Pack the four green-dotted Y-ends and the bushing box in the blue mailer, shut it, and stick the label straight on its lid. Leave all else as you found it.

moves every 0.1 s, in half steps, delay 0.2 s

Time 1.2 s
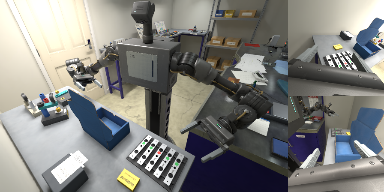C534 R423602425574524437444470423110e374620522 L542605326410528466464496593110e641608395

hold
R500496500 L500496500
R500484500e500484500 L500484500e500484500
R500468500e500466500 L500468500e500466500
R500452500e500454500 L500452500e500454500
R501444502e497450497 L501444502e501450497
R500444500e495450498 L500444500e501450497
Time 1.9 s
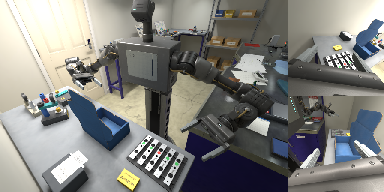C534 R423599425574524437444470423110e373617522 L542602326410528466464495593110e641605395

R500452500e497454499 L500452500e501454497
R500458500e500458500 L500458500e500458500
R500460500e503460501 L500460500e500460500
R500460500e503458501 L500460500e500458500
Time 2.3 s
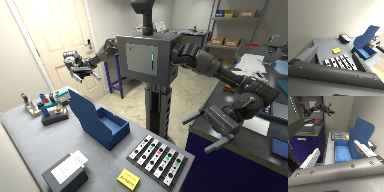C534 R423588425574524437444470423110e373607521 L542591326410528466464496593110e641595394

R500458500e501456502 L500456500e500456500
R500458500e501458502 L500458500e501458502
R500466500e505462502 L500466500e500462504
R500482500e508476503 L500482500e498476505
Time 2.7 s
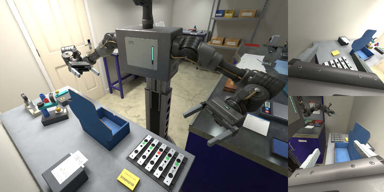C534 R423581425574524437444470423110e373598522 L542584326410528466464495593110e641586394

Le499490503
hold
L500500500
hold
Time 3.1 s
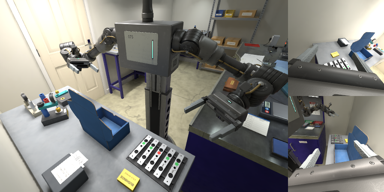C534 R423575425574524437444470423110e374593522 L542578326410528466464496593110e641581395

hold
R500494489503502501460 L484512498500506494462
R501492474507506502460 L466526496498514490500
R500488457512510504460 L449542490498522484500
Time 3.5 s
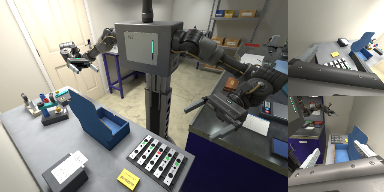C534 R423575425574524437444470423110e374593522 L542578326410528466464495593110e641581395

R501488448517510504500 L441552487496526480500
R502486450515510505460 L448548488496524480500
R501488459512508504460 L458538493498520484500
R501488465510508503460 L466532496497516488500
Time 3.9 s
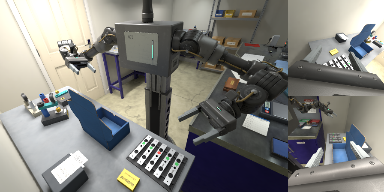C534 R423573418570530436441475424080e368589513 L533586325410537478476500597080e640571383

R501488465512508502473 L465532494497516488500
R501488459512510504500 L460538492499520486500
R502486450515510505500e475454432 L453542489498522484500
R501484444517512504500e474436433 L445550487496524480500
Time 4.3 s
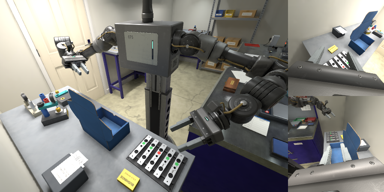C534 R424571411566536435437479425030e364585500 L526592323411544487487503599072e635564372

R500484440517514506500e475426430 L440554489496526478500
R502482439519514505500e480422422 L435554489495530476500
R501482437519514505500e486422422 L435556489497530475500
R500480435519514505500e493418423 L435556487497530475500e392492433
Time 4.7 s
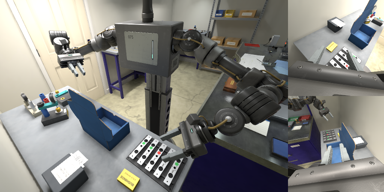C534 R424568400560545434432486428024e359574485 L516602321416555500504505600072e618574359

R502480435519514505500e499416425 L437558488497530475500e396472438
R503480437519514505500e504414429 L439556487495530476500e396462442
R504480440519514505500e510414434 L439556487496528478500e390460449
R502482445517514506500e515420440 L442560489496526478500e386458457
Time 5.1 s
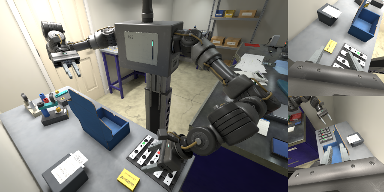C534 R425565386551558436425493434024e358557470 L501615318430569518529505596072e596574345

R502484450515512505500e518428448 L444568490496526478500e381456465
R501488459512510504500e518442459 L457568493495520483500e401470479
R499490470510508503500e514456471 L473558498498510490500e438484490
R500494485e510476483 L490538502499502496500
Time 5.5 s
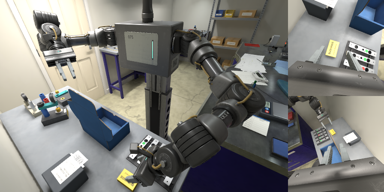C534 R425561375544567439420498440024e360541457 L491626316444578527546502589072e573566336

Re504492494
R503498501
R498498501500500500500 L501498502500500500500
R498500501 L498500501
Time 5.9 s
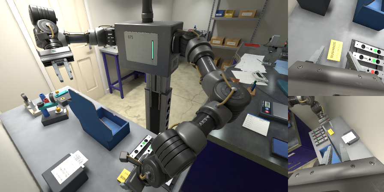C534 R425560370540571442418500443024e362535453 L485636315451582530552500585072e565564335

hold
hold
L499516503
L495534504
